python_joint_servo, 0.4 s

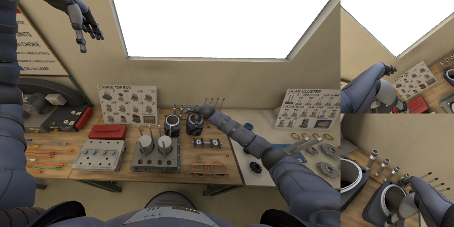R joints 42 30 -56 90 20 -69 54, 606 -157 132, 1 0 -100, 100 -6 1, 96, tips 16 -12 123, 24 106 124, 6 106 126, -10 40 65, -21 39 59. L joints 92 42 -39 95 65 -115 35, 545 274 610, 0 0 -100, -100 0 0, 96, tips 15 12 123, 21 -106 124, 4 -106 125, -13 -107 122, -28 -104 102. Torso joints 813. Base. Head 2 49. Camera 128 2 741, 65 2 -76, 3 -100 0
right.servo_j([0.727, 0.532, -0.981, 1.573, 0.355, -1.213, 0.948])
right.gripper.move(0.096)
right.move_thumb(0.016, -0.012, 0.123)
right.move_index(0.024, 0.106, 0.124)
right.move_middle(0.006, 0.106, 0.126)
right.move_ring(-0.010, 0.040, 0.065)
right.move_little(-0.021, 0.039, 0.059)
left.servo_j([1.609, 0.738, -0.682, 1.650, 1.128, -2.012, 0.612])
left.gripper.move(0.096)
left.move_thumb(0.015, 0.012, 0.123)
left.move_index(0.021, -0.106, 0.124)
left.move_middle(0.004, -0.106, 0.125)
left.move_ring(-0.013, -0.107, 0.122)
left.move_little(-0.028, -0.104, 0.102)
torso.move(0.813)
base.move(0.000, 0.000, 0.000)
head.move(0.031, 0.864)

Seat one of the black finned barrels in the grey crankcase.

right.servo_j([0.732, 0.535, -0.977, 1.587, 0.361, -1.229, 0.946])
right.move_middle(0.005, 0.107, 0.125)
